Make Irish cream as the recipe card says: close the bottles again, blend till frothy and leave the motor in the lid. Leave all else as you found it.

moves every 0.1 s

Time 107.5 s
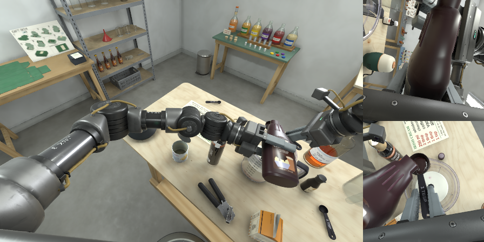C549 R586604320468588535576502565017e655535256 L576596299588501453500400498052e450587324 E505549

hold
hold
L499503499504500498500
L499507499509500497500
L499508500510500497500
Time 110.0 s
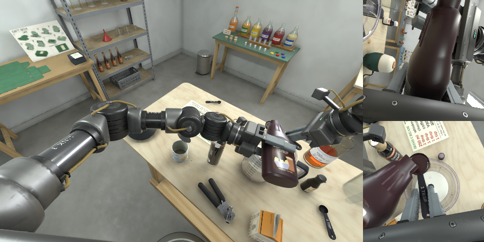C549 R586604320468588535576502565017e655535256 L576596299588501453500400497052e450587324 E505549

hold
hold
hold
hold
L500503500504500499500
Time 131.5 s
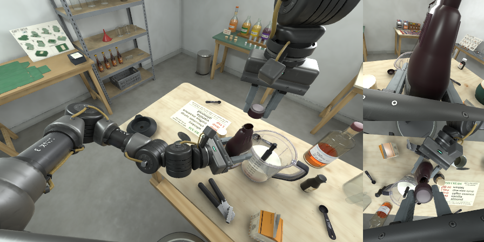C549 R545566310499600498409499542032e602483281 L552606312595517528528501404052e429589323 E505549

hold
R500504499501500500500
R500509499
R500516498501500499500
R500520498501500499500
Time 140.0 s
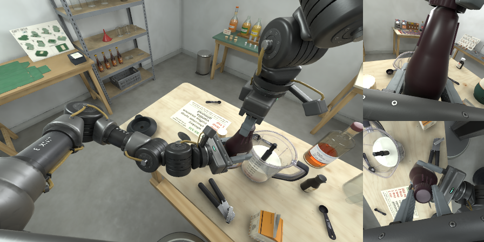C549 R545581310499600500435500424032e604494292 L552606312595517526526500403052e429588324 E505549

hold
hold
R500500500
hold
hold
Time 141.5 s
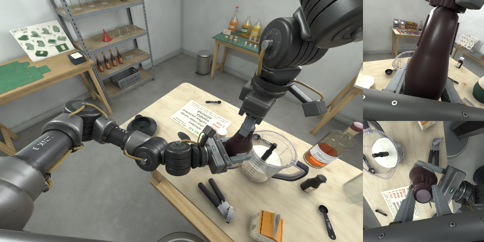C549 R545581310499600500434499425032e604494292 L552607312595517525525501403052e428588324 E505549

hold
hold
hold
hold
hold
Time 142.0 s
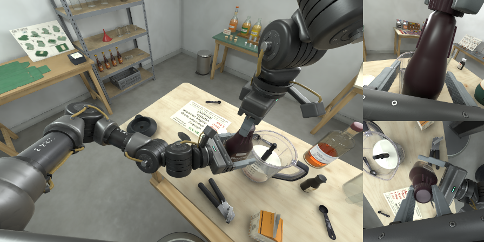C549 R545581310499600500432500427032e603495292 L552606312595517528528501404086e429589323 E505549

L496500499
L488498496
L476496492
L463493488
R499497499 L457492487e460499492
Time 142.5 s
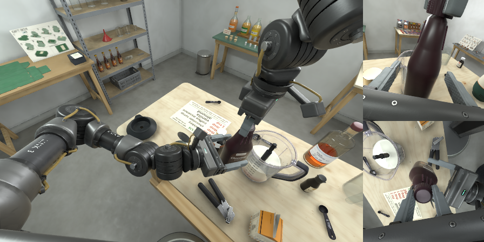C549 R545581310499600500432500427032e603495292 L543605309594517528528501404086e420590321 E505549

R499492499 L462493489
R499485499e499490491 L474495492
R501478500e499486487 L487497495
R501475500e500485486
R501477499
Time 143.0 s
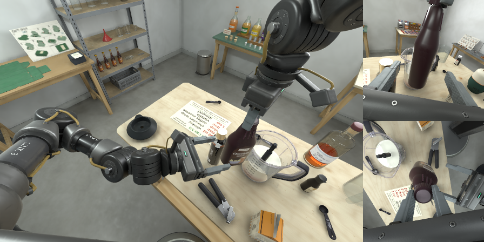C548 R545574310499600500432500427032e604490288 L532602306594517528528501404086e409590319 E505549

R500482499
hold
hold
hold
hold
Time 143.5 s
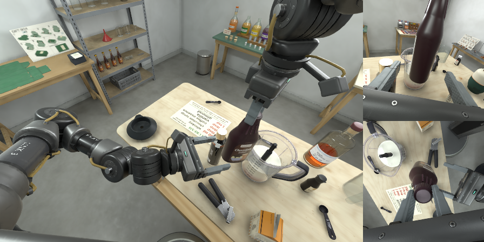C549 R545570310499600500432500427032e604488286 L532603306594517528528501404086e409590319 E505549

hold
hold
hold
hold
B500500498
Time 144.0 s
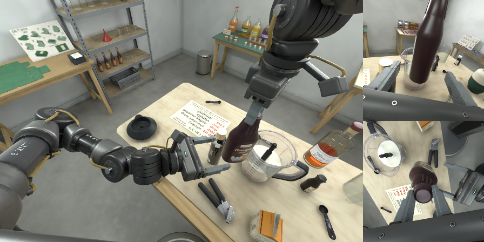C548 R545570310499600500432500427032e603488286 L532602306594517528528501404086e409590319 E505549

R500498500 B500500496
B500500494
B500500492
B500500490
B500500488
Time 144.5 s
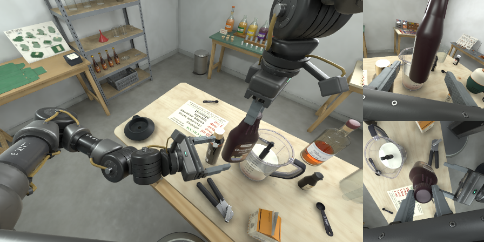C549 R545569310499600500432500427032e603488286 L532602306594517528528501404086e409590319 E505549

B500500487
B500500485
B500500484
B500500483
B500500483
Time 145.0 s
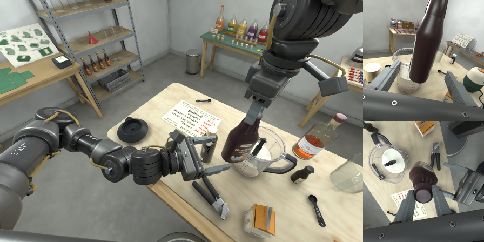C549 R545569310499600500432500427032e603488286 L532603306594517528528501404086e409590319 E505549

B500500482
B500500482
B500500482
B500500482
B500500482
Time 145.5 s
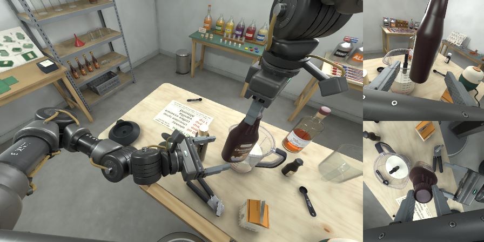C549 R545569310499600500432500427032e603488286 L532603306594517528528501404086e409590319 E505549

B500500483
B500500484
B500500485
B500500487
B500500488
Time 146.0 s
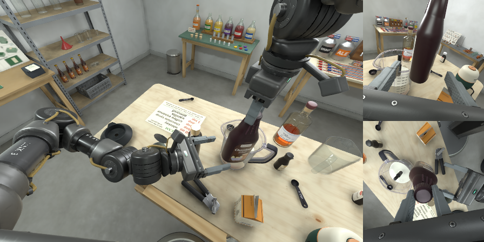C549 R545569310499600500432500427032e603488286 L532603306594517528528501404086e409590319 E505549

B500500490
B500500492
B500500494
B500500495
hold
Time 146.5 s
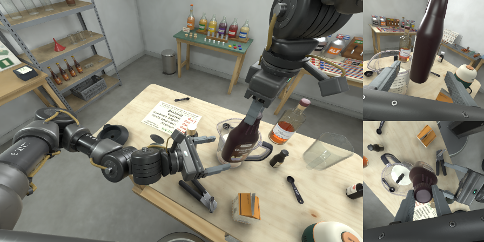C549 R545569310499600500432500427032e603488286 L532603306594517528528501404086e409590319 E505549

B500500497
B500500494
B500500491
B500500492
hold
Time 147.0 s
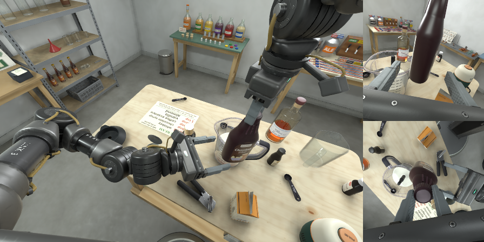C549 R545569310499600500432500427032e603488286 L532603306594517528528501404086e409590319 E505549

hold
B500500500
B500500499
B500500498
B500500497
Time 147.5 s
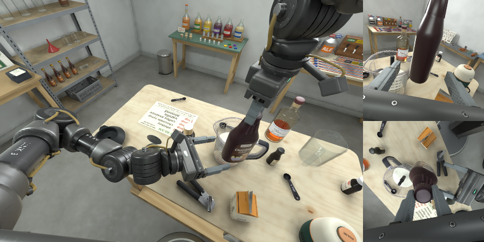C549 R545569310499600500432500427032e604488286 L532602306594517528528501404086e410590319 E505549

B500500496
B500500495
B500500495
B500500495
B500500494
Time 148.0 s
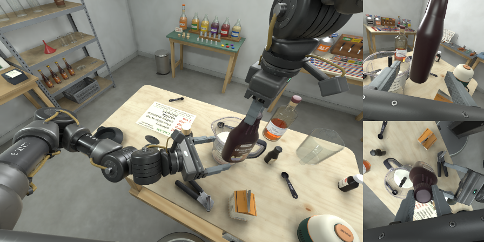C549 R545569310499600500432500427032e603488286 L532603306594517528528501404086e409590319 E505549

B500500493
B500500493
B500500493
B500500492
B500500492
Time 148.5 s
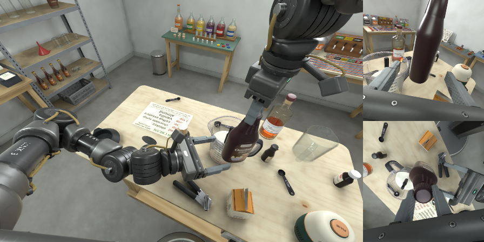C549 R545569310499600500432500427032e603488286 L532603306594517528528501404086e409590319 E505549

B500500492
B500500492
B500500491
B500500491
B500500490
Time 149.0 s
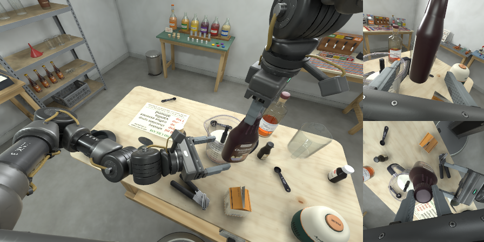C549 R545569310499600500432500427032e603488286 L532603306594517528528501404086e409590319 E505549

B500500491
B500500490
B500500491
B500500490
B500500491
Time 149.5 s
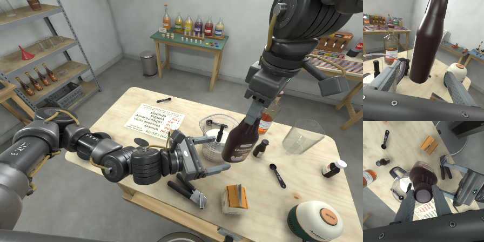C549 R545569310499600500432500427032e603488286 L532603306594517528528501404086e409590319 E505549

B500500490
B500500491
B500500491
B500500492
B500500492
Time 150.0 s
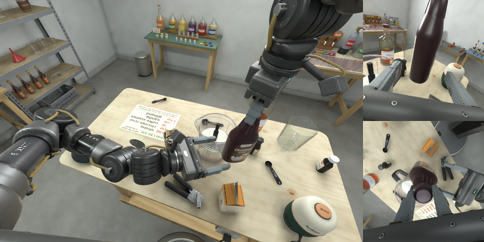C549 R545569310499600500432500427032e603488286 L532603306594517528528501404086e409590319 E505549

B500500492
B500500492
B500500492
B500500493
B500500493
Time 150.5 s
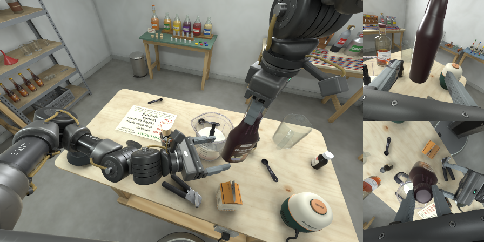C549 R545569310499600500432500427032e603488286 L532603306594517528528501404086e409590319 E505549

B500500494
B500500494
B500500495
B500500495
B500500496
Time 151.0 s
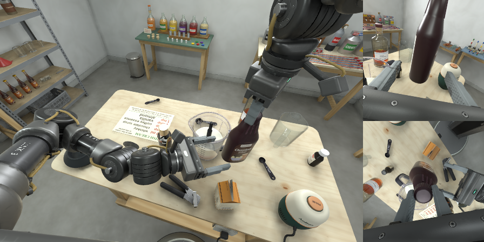C549 R545569310499600500432500427032e603488286 L532603306594517528528501404086e409590319 E505549

B500500497
B500500498
B500500498
hold
hold
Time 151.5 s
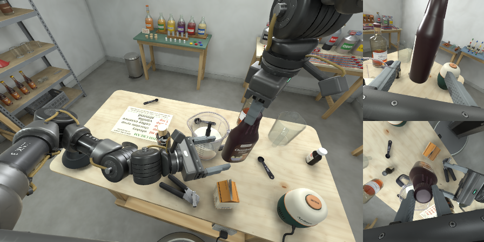C549 R545569310499600500432500427032e603488286 L532603306594517528528501404086e409590319 E505549

B500500497
B500500490
B500500484
B500500486
hold
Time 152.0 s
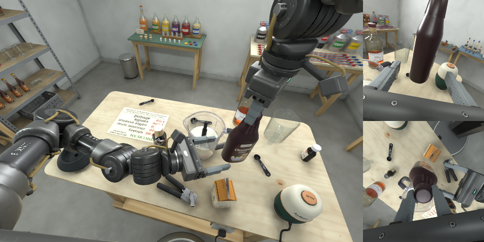C549 R545569310499600500432500427032e603488286 L532603306594517528528501404086e409590319 E505549

hold
hold
hold
hold
hold
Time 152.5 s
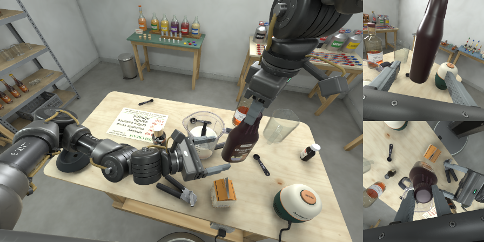C549 R545569310499600500432500427032e604488286 L532602306594517528528501404086e410590319 E505549

hold
hold
hold
hold
hold
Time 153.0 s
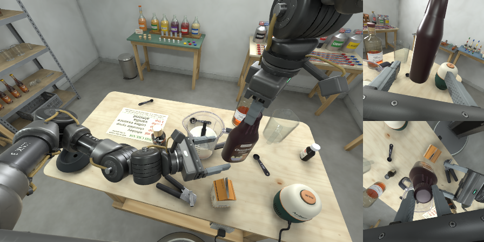C549 R545569310499600500432500427032e603488286 L532603306594517528528501404086e409590319 E505549

R508502500500494500500
R518506500500486500500
R535513502500472500500
R549518504500460500500
R557521505500453500500e542519485
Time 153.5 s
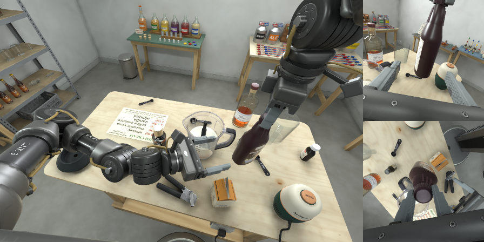C548 R558575311499600500462500408032e614493283 L532602306594517528528501404086e410590319 E505549

R559521506500449500500e539517481
R559521506501446500500e534512477
R557520505501446499500e531512478
R555520505501447499500e529516480
R556520505500446499500e528520482
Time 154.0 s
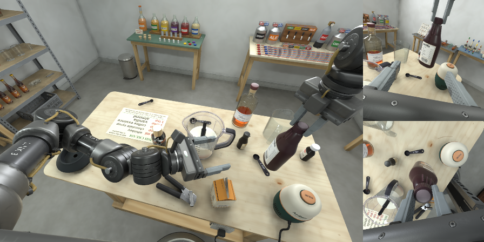C548 R587586314499600499550500414032e632501273 L532603306594517528528501404086e409590319 E505549

R557520505500446500500e527521481
R559520504501446500500e526522481
R560522502501447500500e526525480
R559523499501448500500e524525480
R556528497501451499500e520524482
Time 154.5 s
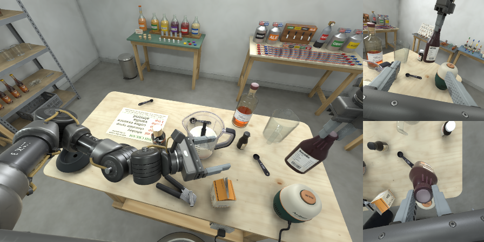C549 R617598315499600499599501489032e645514263 L532602306594517528528501404086e409590319 E505549

R549532496501456499500
R533537497501467500500e514528492
R518539498500478500500e512531498
R506536499500489500500e507527504
R501529500e505521503
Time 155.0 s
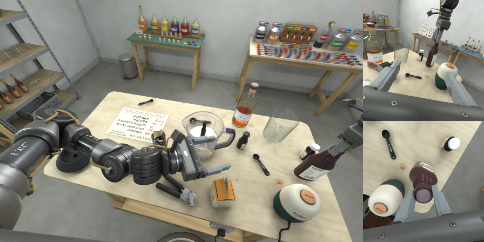C549 R632618313500600499592501540032e652528260 L532603306594517528528501404086e409590319 E505549

R499520500e502516504
R498513500e502512502
R498507500
R499506499500500500526
hold
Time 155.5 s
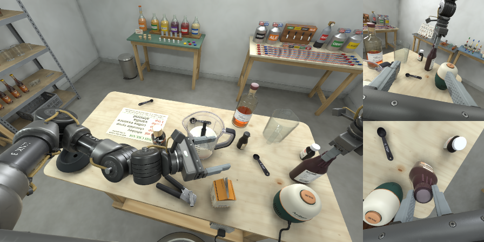C548 R632625314500600499592501540032e653534262 L532603306594517528528501404086e409590319 E505549

R500502500
hold
hold
hold
hold
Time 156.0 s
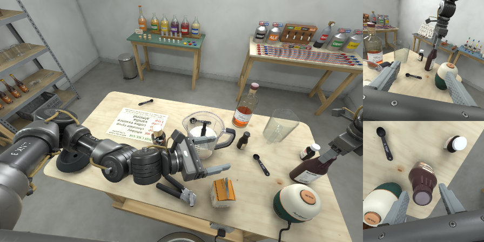C549 R632626314500600499592501540058e653534262 L532603306594517528528501404086e409590319 E505549

hold
hold
hold
R500494500
R500486500
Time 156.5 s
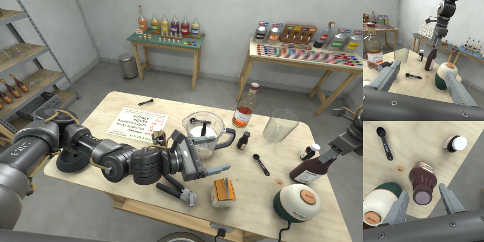C549 R632625314500600499592501540058e653533262 L532603306594517528528501404086e409590319 E505549

R499473500
R500464501
R502462511
R504465518
R502464508e493479501
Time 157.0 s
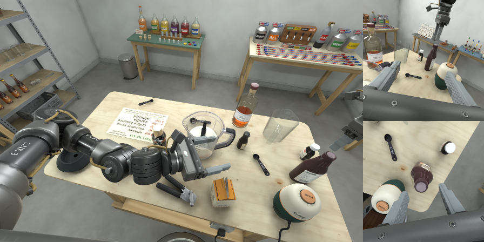C548 R633609318500600499592501540058e651527262 L532603306594517528528501404086e409590319 E505549

R498463492e497475487
R497468486e499479484
R497478488e499487490
R498489494500500500500
R499497500
